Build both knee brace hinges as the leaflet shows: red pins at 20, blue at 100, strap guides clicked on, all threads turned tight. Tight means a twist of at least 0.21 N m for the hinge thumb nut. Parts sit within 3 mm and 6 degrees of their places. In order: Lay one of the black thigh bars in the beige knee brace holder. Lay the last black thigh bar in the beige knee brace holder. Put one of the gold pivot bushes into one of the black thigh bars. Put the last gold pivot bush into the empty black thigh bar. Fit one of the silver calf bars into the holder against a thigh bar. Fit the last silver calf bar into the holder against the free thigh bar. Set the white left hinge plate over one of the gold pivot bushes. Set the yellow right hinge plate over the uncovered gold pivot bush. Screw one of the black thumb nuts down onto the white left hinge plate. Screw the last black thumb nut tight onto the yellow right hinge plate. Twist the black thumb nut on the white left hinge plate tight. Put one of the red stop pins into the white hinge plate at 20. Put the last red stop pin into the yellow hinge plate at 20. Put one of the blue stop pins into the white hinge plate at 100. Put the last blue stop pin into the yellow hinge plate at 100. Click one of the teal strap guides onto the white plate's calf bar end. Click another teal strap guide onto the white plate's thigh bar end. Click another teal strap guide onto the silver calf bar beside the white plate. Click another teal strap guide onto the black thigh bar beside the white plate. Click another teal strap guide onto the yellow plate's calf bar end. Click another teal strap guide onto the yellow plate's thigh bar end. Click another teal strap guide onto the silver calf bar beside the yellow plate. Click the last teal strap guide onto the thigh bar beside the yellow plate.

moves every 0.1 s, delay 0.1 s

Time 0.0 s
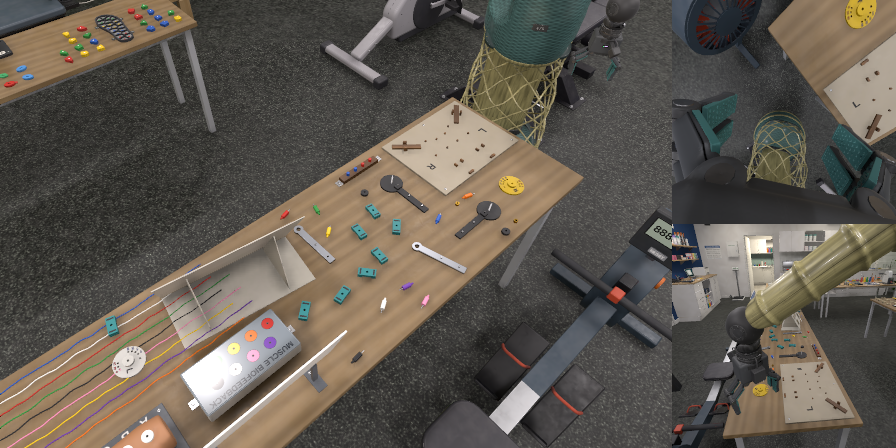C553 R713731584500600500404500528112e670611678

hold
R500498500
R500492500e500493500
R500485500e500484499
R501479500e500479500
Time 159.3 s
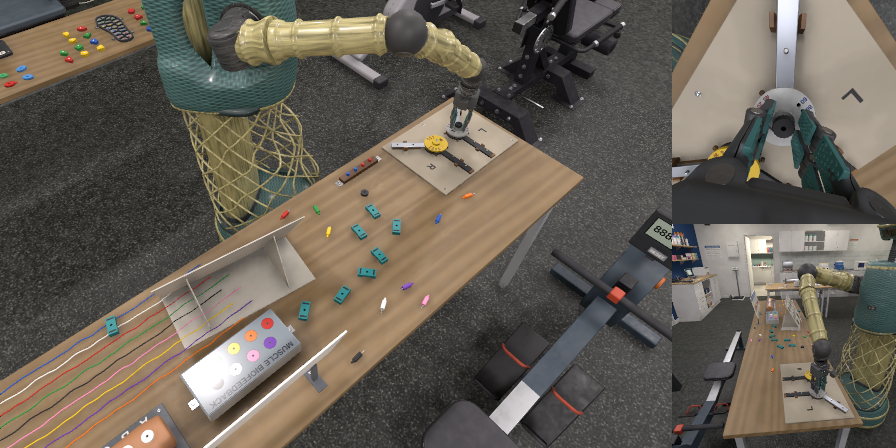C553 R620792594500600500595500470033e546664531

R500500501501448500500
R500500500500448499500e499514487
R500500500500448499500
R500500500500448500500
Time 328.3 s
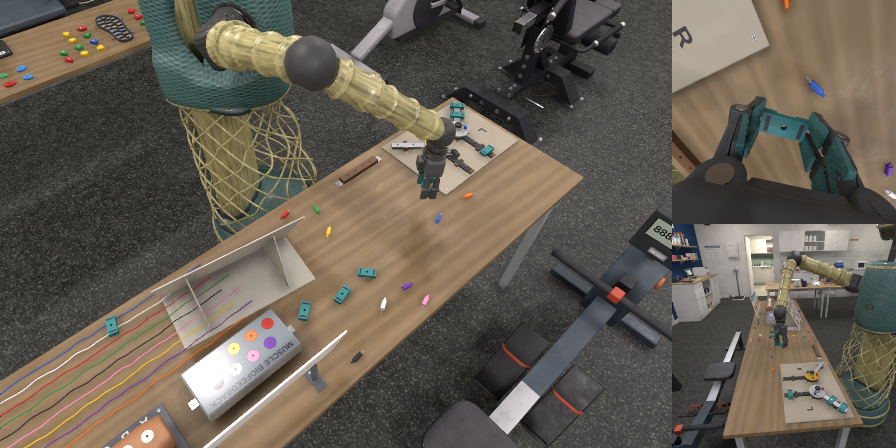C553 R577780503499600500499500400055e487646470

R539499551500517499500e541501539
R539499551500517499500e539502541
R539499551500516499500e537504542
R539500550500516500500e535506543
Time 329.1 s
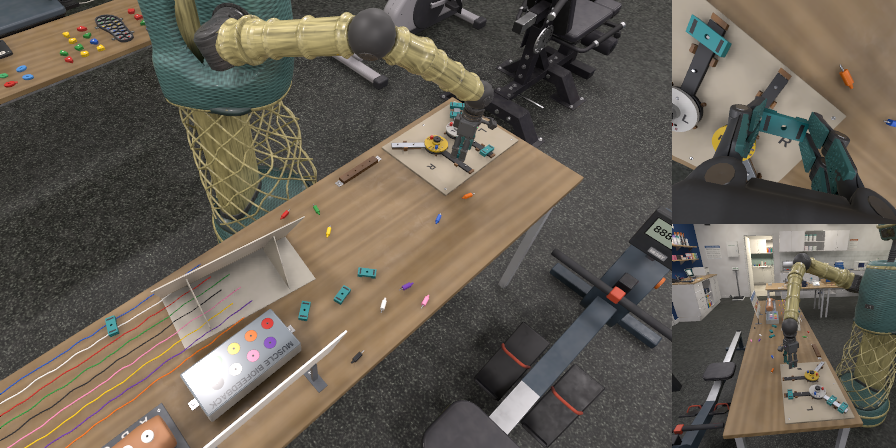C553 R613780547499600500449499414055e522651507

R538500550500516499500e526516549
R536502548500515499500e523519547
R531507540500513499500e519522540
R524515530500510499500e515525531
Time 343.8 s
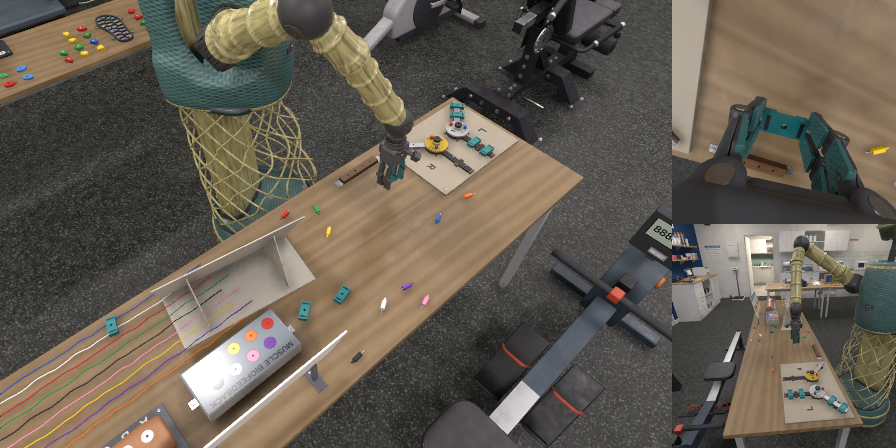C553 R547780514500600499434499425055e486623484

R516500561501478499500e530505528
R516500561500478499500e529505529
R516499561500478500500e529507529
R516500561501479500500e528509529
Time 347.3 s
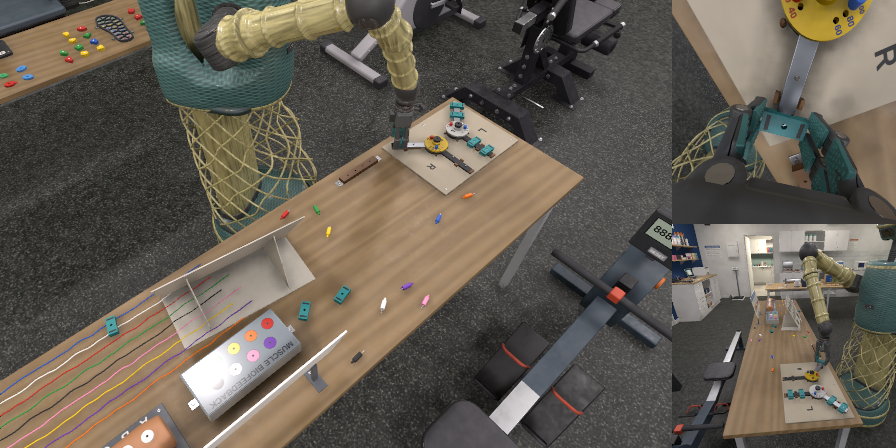C553 R560794573500600500501500400055e521637518

R500508500
R500510500
R500512500e505510501
R500511500
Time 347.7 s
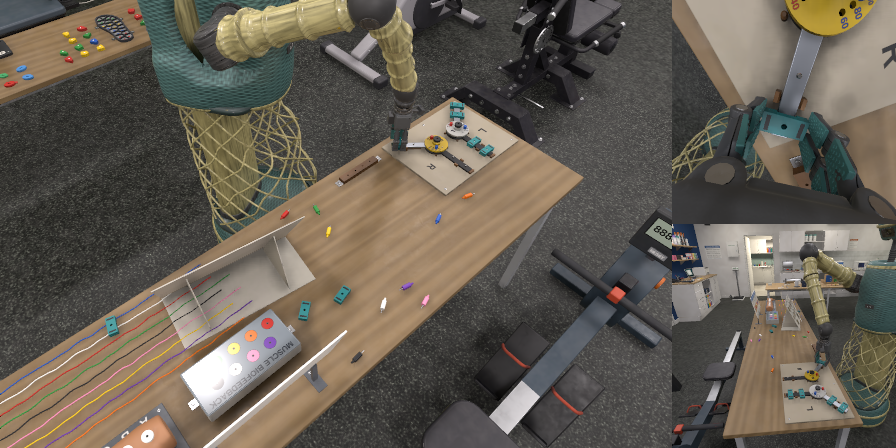C553 R560797573500600500502500400055e523639519

R500514500
R501515500
R500509500
R500503500
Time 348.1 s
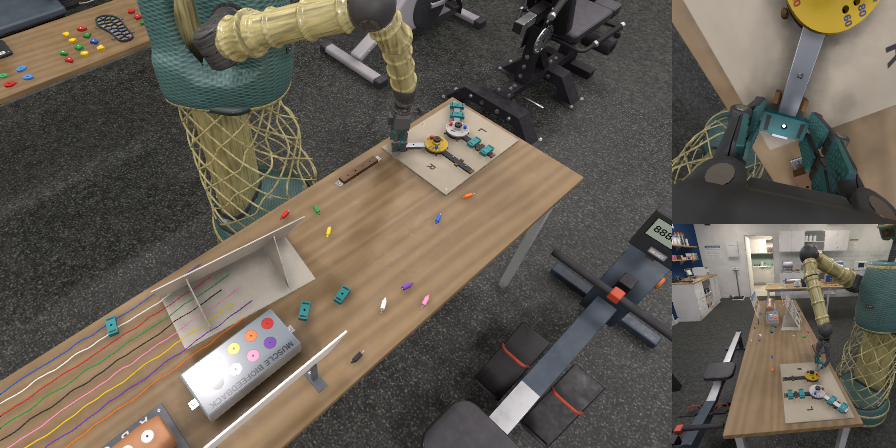C553 R560798573500600500502500400055e523639519

R500500500
R500498500
hold
hold
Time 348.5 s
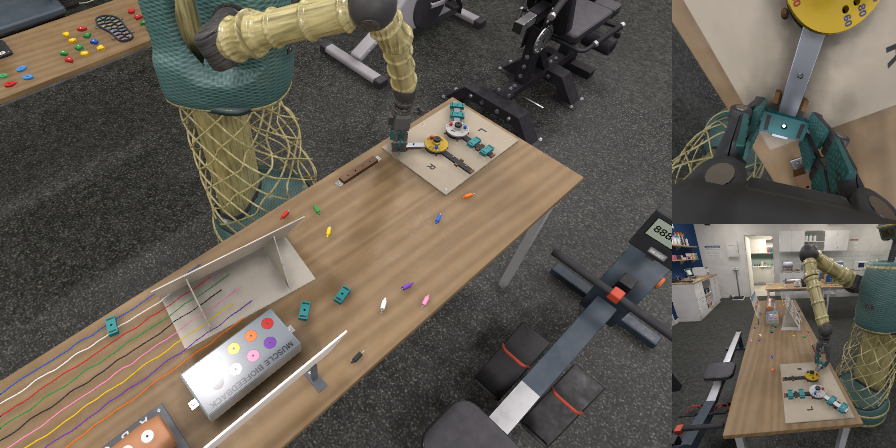C553 R560797573500600500502500400055e523639519

hold
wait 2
R500500500
R500502500
hold
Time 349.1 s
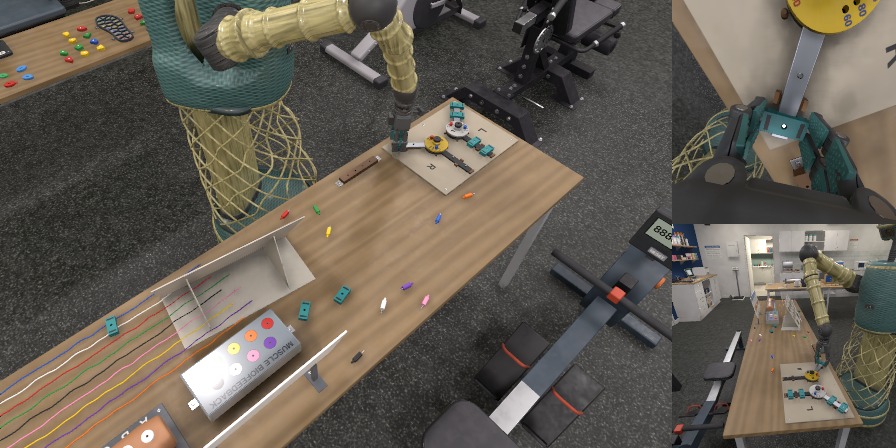C553 R560798573500600500502500400055e523639518

R500502500500500500513
hold
hold
hold
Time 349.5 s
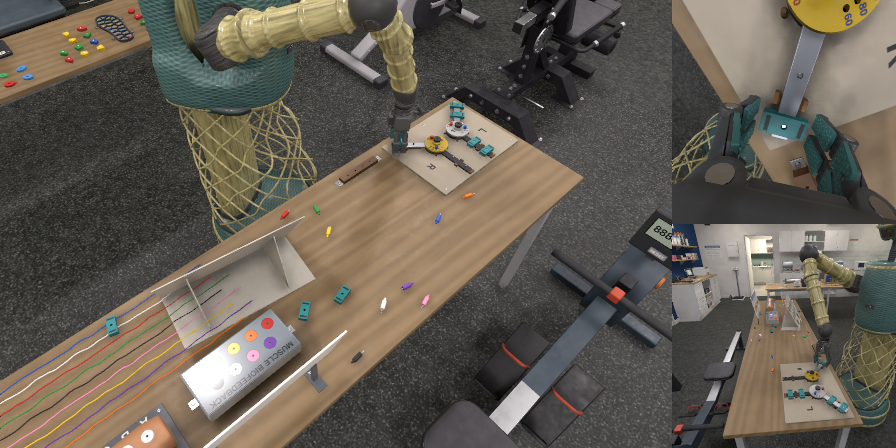C553 R560798573500600500502500400068e523639519

R500499500
hold
hold
hold
R500494500
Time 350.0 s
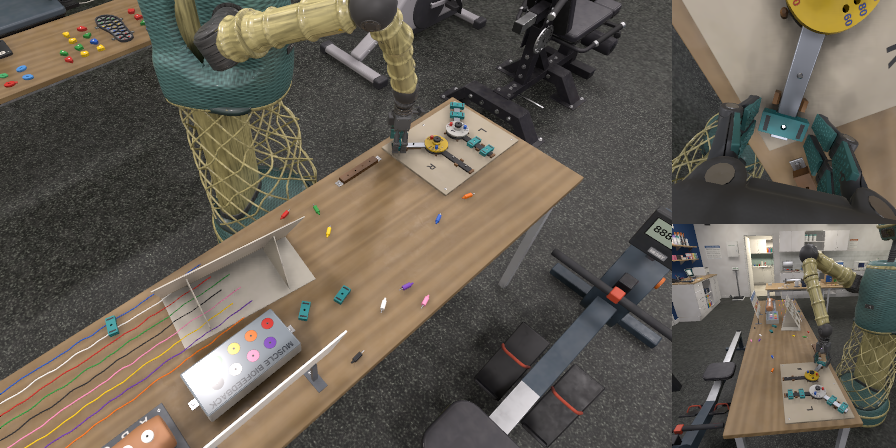C553 R560798573500600500502500400068e523639519

R500485500e493492494
R500473498e486484488
R499465494500500500506e481481484
R500467483500502500500e477481477
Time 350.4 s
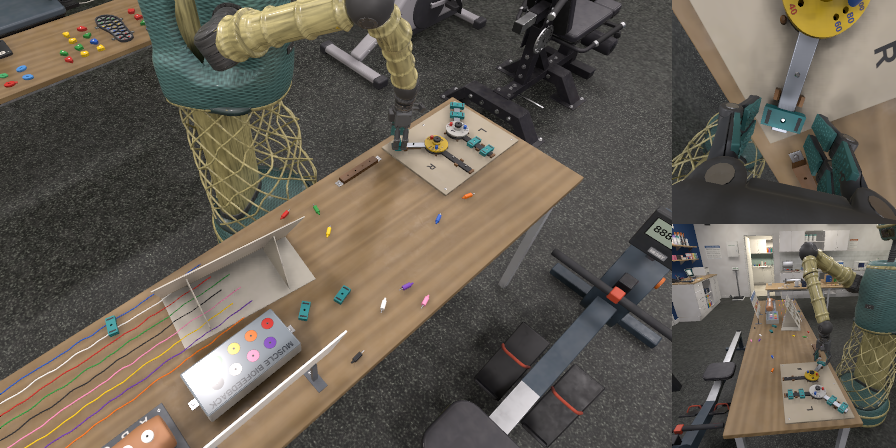C553 R560792572500600500502500400068e519635516

R500475471500503500500e476487471
R500486456500503500500e475495464
R500495444500504500500e474502460
R500500438500505501500e472505458
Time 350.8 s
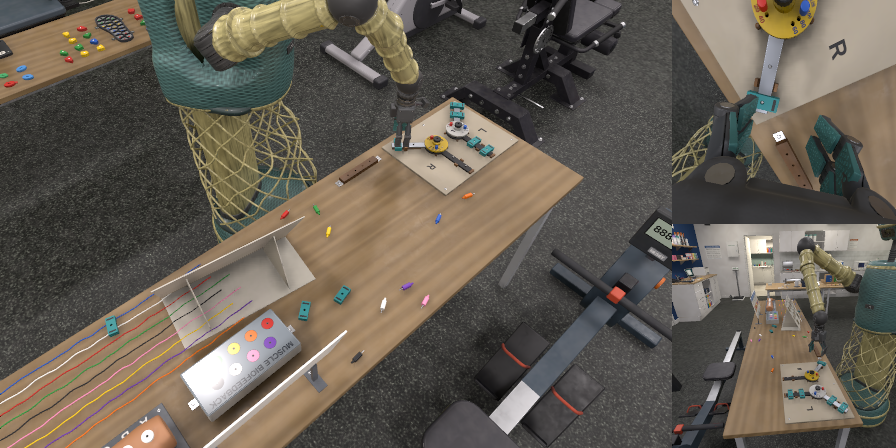C553 R560780560501600500498500400074e508629504

R500500437500505501500e471506459
R500500437499505500500e471506462
R500500438499505500500e471507465
R500500445499505500500e474507470
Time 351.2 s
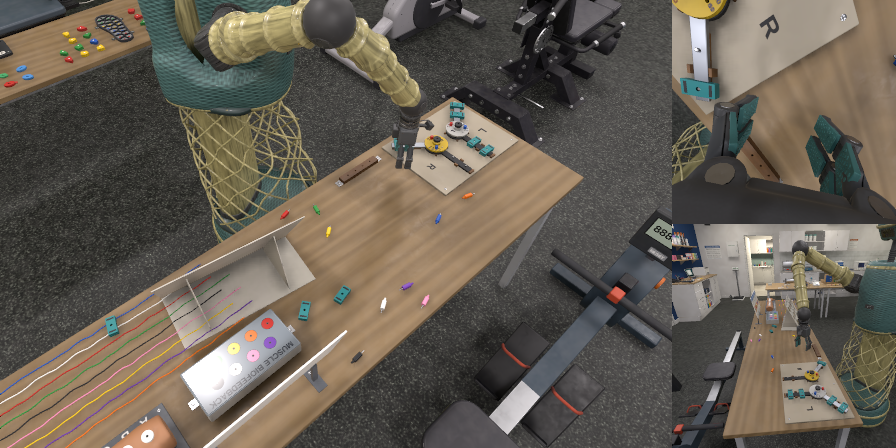C553 R559780532500600501491501400074e495632486

R500500455500504500500
R500500469499503500500
R500500482
R501499493
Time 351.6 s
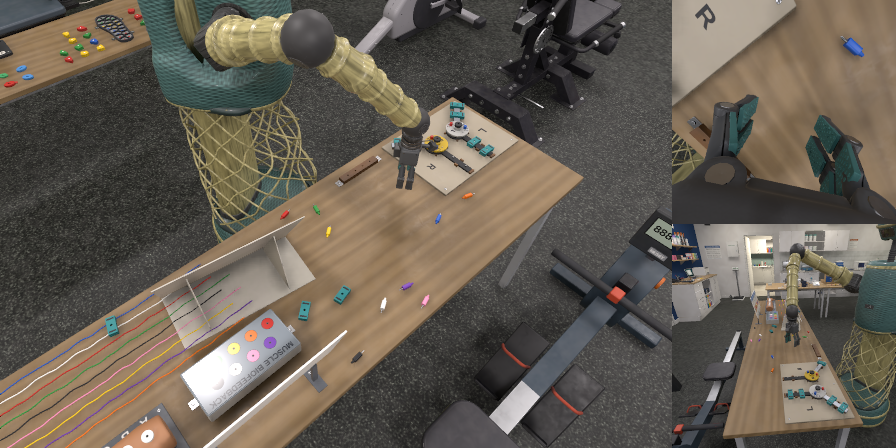C553 R558780512500600501484501401074e485635475

hold
R500500500
hold
B500500499
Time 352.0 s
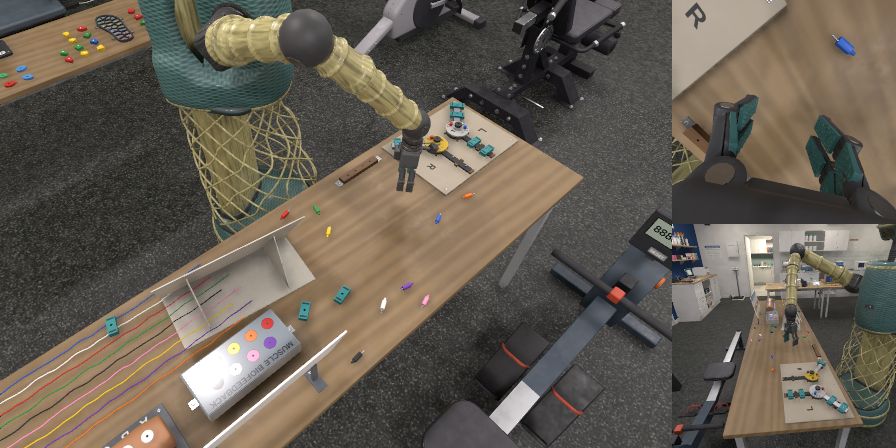C553 R559780509500600500484500401074e485635474

B500500490
B500500473
R498499499 B500500456
B500500445
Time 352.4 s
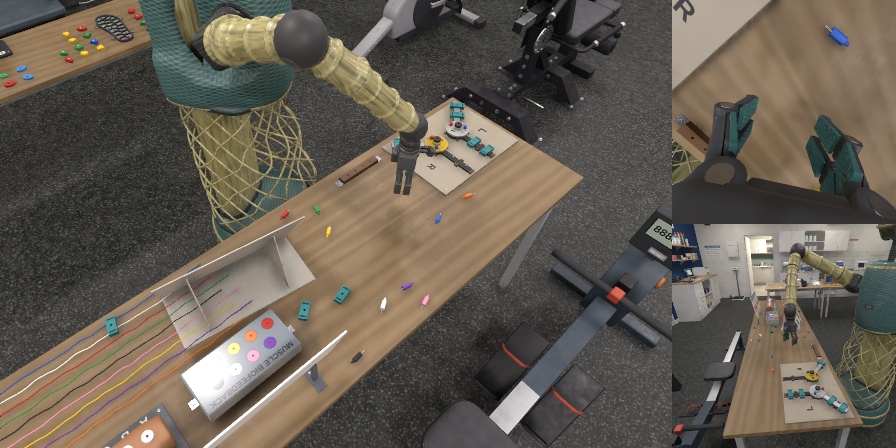C553 R555780504499600499481499402074e479634472

B500500440
R500500500 B500500443
B500500454
R501499501 B500500469
